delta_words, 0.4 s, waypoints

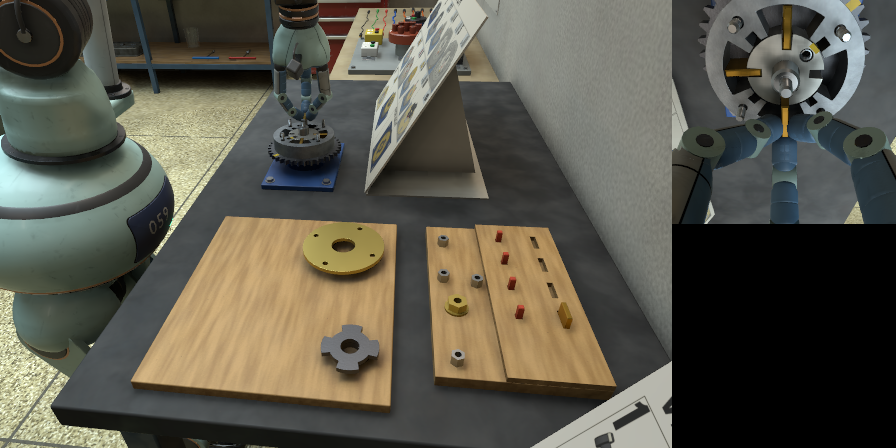R -61 295 779, -1 99 14, -84 -8 54, 3, tips 0 -9 147, 9 6 146, -7 5 146. Base. Camera 1246, -2 57 82, 100 3 0

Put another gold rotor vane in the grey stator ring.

R down 8 away 1 tipnear 4 close 3t500503499i496497498m502498498 B500500500
